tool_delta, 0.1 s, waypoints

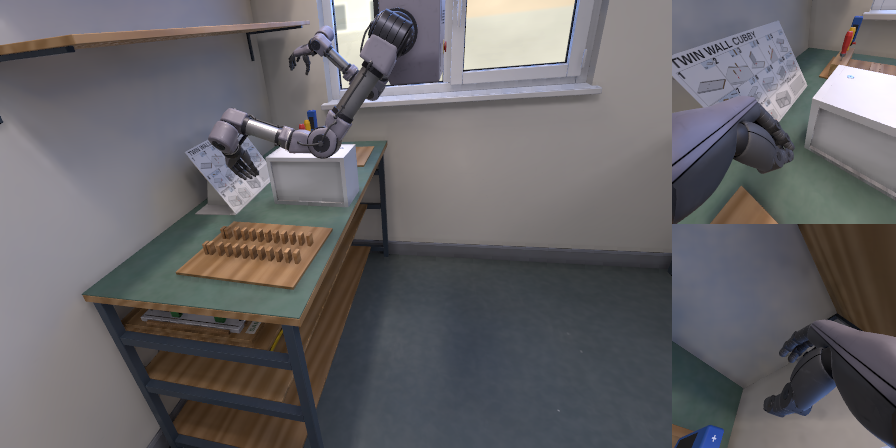R -200 169 1978, -24 87 43, -87 -38 30, 64, tips 15 8 125, 24 86 126, 5 86 125, -14 87 122, -36 85 110. L -345 435 1284, 45 87 21, 56 -9 -83, 0, tips 15 -41 124, 21 -51 126, 5 -50 125, -11 -51 122, -29 -52 110. Base. Camera 1417, -5 47 88, 99 11 0

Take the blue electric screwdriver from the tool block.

R505460593522523489499t500500500i500500500m500500500r500500500l500502499 L500500500501499500501t501497499i500503499m500501499r499499500l500500500 B500499500
